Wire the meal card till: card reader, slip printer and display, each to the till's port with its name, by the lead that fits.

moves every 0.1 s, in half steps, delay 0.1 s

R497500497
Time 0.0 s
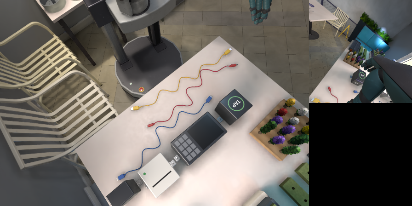C570 R573634377499600500549500413093t515490622i521603619m504605623r487605619l472601598e539598410

hold
hold
R500500497
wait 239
Ri498500500m500490501r500496501
Ri496500500m500468497r500473503l501488505
Ri495500500m501443480r501445491l504462505
Rm502447469r503437468l508440489
Rm501465472r504453457l509445470
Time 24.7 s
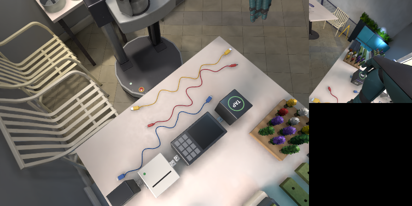C570 R572634377499600500549500413078t515490622i517603619m505562615r488566619l474578605e539598410

Rr503478470l507467468
Rm501494492r501493484
Rm501496493r500499495
Rr500499495l501499497
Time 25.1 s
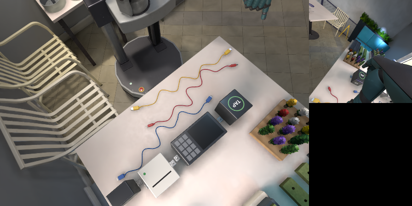C570 R573634377499600500549500413066t515490622i516603619m506538591r491532581l481533573e539598410

R490504488t500503500i499497501m500499497
R473514470497498503500t500507500i499494502
R457526453493494508500t500510500i499492502r500500499
R445532441492494509500t500511500i500490502
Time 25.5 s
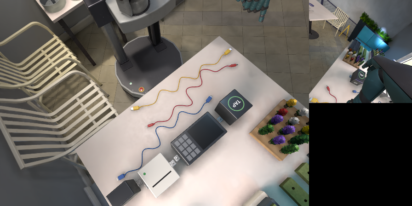C570 R569636373498600498550500414058t515495622i515599620m506536587r491531578l481532571e535601406

R439536436492494509500t500511500i500490502
R435540432490492510500t500511500
R432540429489492512500t500510500i500495501
R432540429489494512500t500508500i500494501
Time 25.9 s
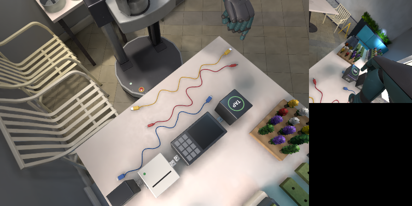C570 R555644359490599491556498417040t515508622i515589622m506536587r491531578l481532571e525609397

R434540430490494510500t500506500i500491501
R434538430489494509500t500505500i500490501
R432540431488494510500t500504500i500490500
R433540433489492512500t500505500i500492500
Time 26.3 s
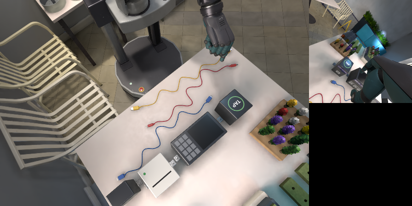C570 R540653343484597483560496420027t515515622i515579623m506536587r491531578l481532571e514618388

R434540430490492510500t500505500
R434540430490494510500t500498500i500495500l501500500
R434540430489494512500t501506498i501487498m500499498r500499497l501500498
R434540430489492512500t500497500i499500500m500499500r500500499l501500500
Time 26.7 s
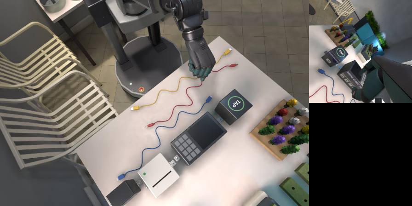C570 R525662328477594475565496424020t515519622i515571623m506536587r491531578l482532571e503627378

R434540430490492510500t500501500m500500501
R434540430489494509500t499500500i499506500m500501501r500500501
R435540432488494510500t500504500i500503500
R435540432489492512500
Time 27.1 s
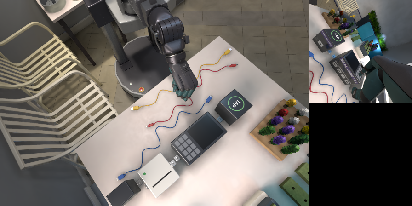C570 R509671312472590467569495428019t515520622i515571623m506536587r491531578l482532570e492635367

R435540432490492510500
R434540430490494510500
R434542430489494512500
R435542432489492512500
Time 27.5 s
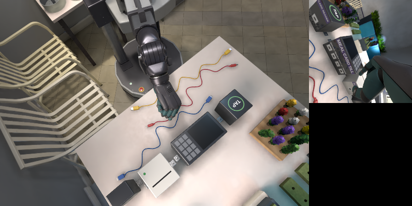C570 R494680297467585458574496433016t515523622i515572623m506537587r491531579l482532571e481644356

R435540432490492510500
R434540430490494510500
R434540430489494512500
R435540432489492512500
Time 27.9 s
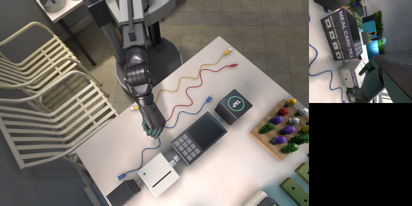C570 R479689281463578450578497437016t515523622i515572623m506537587r491531579l482532571e470653344

R436542433490492510500
R435542432490492510500
R433540433490494510500
R436538436489494509500
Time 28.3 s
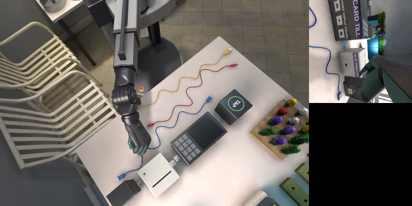C570 R464698266461571442582499442016t515523622i515572623m506537587r491531579l482532571e458663332

R445534441491494508500
R453530451493494508500
R467520465495496507500
R486510486
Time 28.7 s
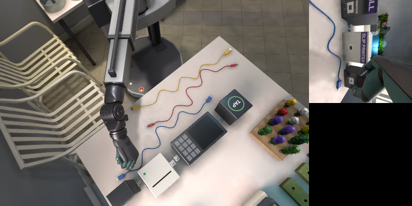C570 R452705254459565436584500446016t515523622i515572623m506537587r491531579l482532571e449670323

R497502497
hold
hold
hold
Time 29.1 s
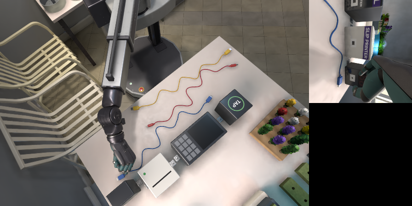C570 R451706253459565436584500447016t515523622i515572623m506537587r491531579l482532571e449670322

hold
hold
R502500499
hold
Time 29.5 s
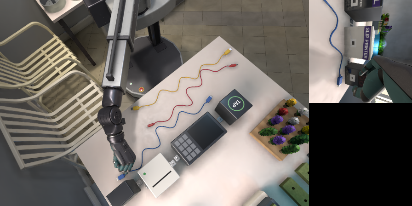C570 R451706253459565436584500446016t515523622i515572623m506537587r491531579l482532571e449670322

hold
hold
hold
R499512493
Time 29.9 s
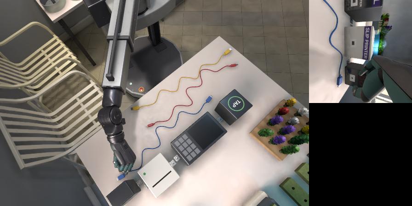C570 R451706253459565436584500446016t515523622i515572623m506537587r491531579l482532571e449670322

R494524487
R492536481
R490546478
R490548478500502500500
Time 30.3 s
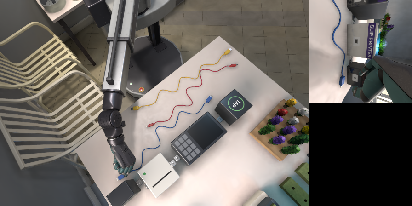C570 R450712249459565436584500446016t515523622i515572623m506537587r491531579l482532571e447676319

R491546479
R494540487
R499534496
R502526499
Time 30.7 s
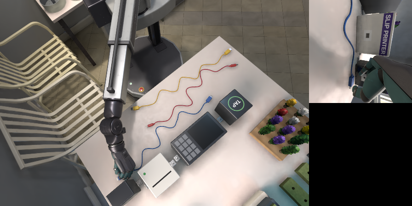C570 R448721246459565436584500446016t515523622i515572623m506537587r491531579l482532571e446684316

R502520499
R500512500
hold
Rt502499500
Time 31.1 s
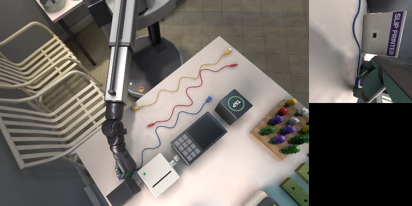C570 R448725246458565436584500446016t514524622i515572623m506537587r491531579l482532571e446687316

R502502499
Rt502498501
Rt503498501
hold
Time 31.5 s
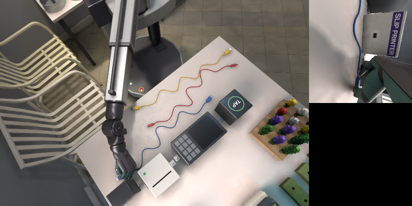C570 R448725246458565436584500446016t513523622i515572623m506537587r491531579l482532571e446687316

hold
Rt503500501i500499500
Rt502504500i500495500
Rt502505500
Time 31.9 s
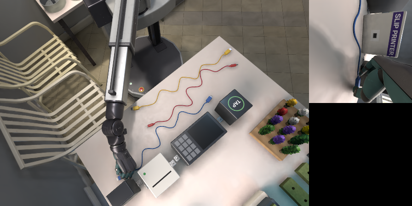C570 R448725246458565436584500446016t513524622i515572623m506537587r491531579l482532571e446687316

Rt501506500i500495500
Rt502505500i501494499
Rt502505500
Rt502505500
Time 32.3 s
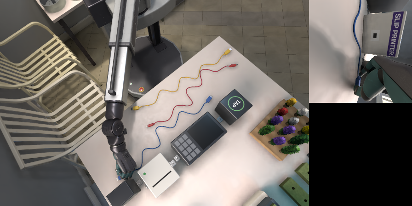C570 R448725246458565436584500446008t513528622i515565623m506537587r491531579l482532571e446687316

Rt502506500i500500501
Rt502506500
Rt502504499i499503501r500500499
Rt503509497i501495499m500498497r500500497l501500498
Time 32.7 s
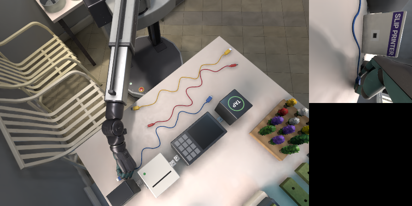C570 R448725246458565436584500446005t513531623i516565623m506537587r491531579l482532571e446687316

Rt504515494i502487497m500498496r500499496l502499496
Rt504516494i503483496m500498496r500499496
Rt503516494i502483495m500498496r500499496l502499496
Rm500498496r500499496l501499496
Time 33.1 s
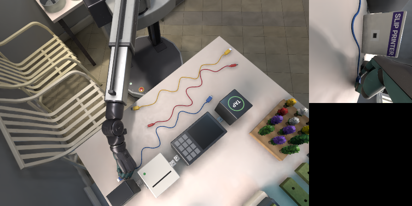C570 R448725246459565436584500446000t514535621i516563622m506535583r492530575l483531567e446687316

Ri502485496m500498496r500499496l501499496
Ri502486496m501499496r500499496l501499496
Rm501499496r500499496l501500496
Rt503516494m500499496r500499496
